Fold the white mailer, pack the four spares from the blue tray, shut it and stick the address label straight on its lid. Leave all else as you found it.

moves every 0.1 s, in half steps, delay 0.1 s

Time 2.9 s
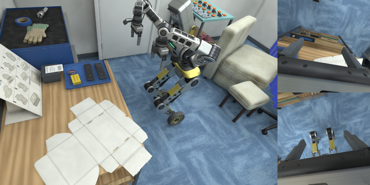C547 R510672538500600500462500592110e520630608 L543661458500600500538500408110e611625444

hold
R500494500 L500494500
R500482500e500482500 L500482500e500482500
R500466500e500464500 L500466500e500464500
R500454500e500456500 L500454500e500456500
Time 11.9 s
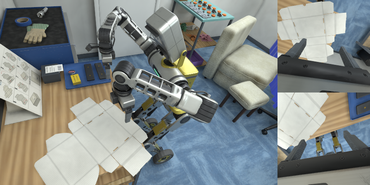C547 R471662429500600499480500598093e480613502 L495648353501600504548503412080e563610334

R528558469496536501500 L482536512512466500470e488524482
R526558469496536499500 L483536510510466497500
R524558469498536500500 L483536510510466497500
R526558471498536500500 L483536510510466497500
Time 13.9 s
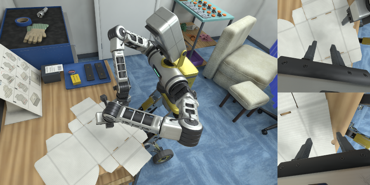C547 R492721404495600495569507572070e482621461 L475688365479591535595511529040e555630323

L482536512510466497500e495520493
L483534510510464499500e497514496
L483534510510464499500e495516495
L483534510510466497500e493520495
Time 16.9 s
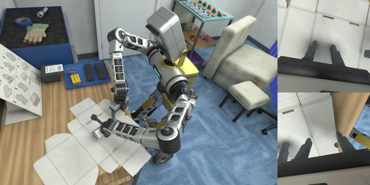C547 R489721401497600497568504573072e481623460 L462725373462585535569501573039e541648323

R503490504489502509500
R527510528484500516479
R530532534481500520500
R519542523479500520500e544472473
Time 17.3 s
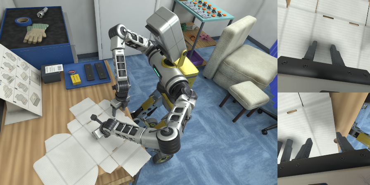C547 R491719403491599491568513572056e484618462 L462725373462585535569501573039e541648323

R509530509487500510500
hold
hold
hold
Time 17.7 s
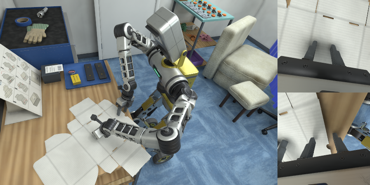C547 R494725406482597481566526570051e490614458 L462725373462585535569501573039e541648323

hold
hold
R496502498
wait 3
R487500490496500503500e494506503
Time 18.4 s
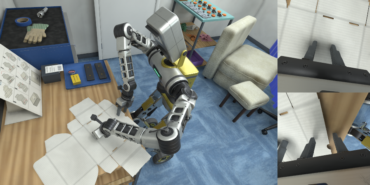C547 R494725406482597481567526570051e490614458 L462725373462585535569501573039e541648323

R478498483493500509500e485510506
R482494486491500509500e489506509
R489486491489500509500e497496510
R489472491484500514500e498488516
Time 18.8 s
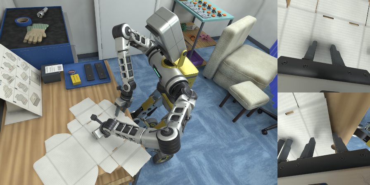C547 R491724404478595477565532569051e488616459 L462725373462585535569501573039e541648323

R485460488481500520493e504482519
R480456481479500522500e508482517
R475456475479500522491e506486515
R470460470477500519500e501492510
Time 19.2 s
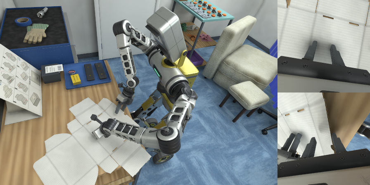C547 R490717403467588466560547564046e488612463 L462725373461585535569501573039e541648323

R466466465477500519493
R462476463479500520500
R459486458482500518496
R453498454488500513500
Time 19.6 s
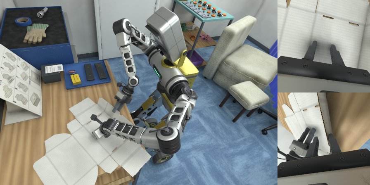C547 R484709396456576453552564556030e487612464 L462725373462585535568501573039e541648323

R454510452493500507500
R455522454e478542483
R461532461e472550486
R468536470e469554490
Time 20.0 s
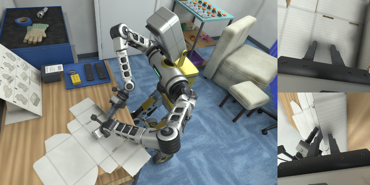C547 R475711387452571449548571552027e484619461 L462725373461585535568501573039e541648323

R475536477e470554494
R480538481e479546493
R478542481
R482538484
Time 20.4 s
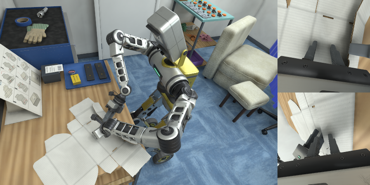C547 R472715383452571449548571552026e479627460 L462725373461585535568502573039e541648323

hold
R483532488
hold
hold
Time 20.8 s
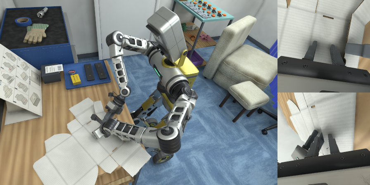C547 R471717383452571449548571552026e478629459 L462725373461585535568502573039e541648323

hold
hold
hold
hold
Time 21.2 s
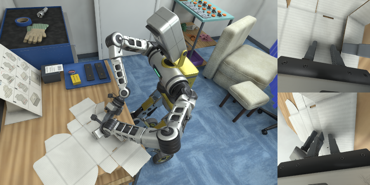C547 R471718382452571449548570552026e478630459 L462725373461585535568501573039e541648323

hold
hold
hold
hold
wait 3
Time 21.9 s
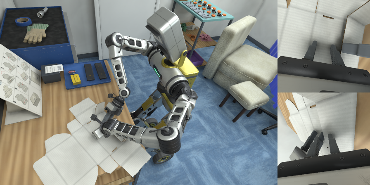C547 R471718382452571449548570552026e478630459 L462725373461585535568501573039e541648323

hold
hold
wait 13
R491512495500500498504
R494500499505496489500
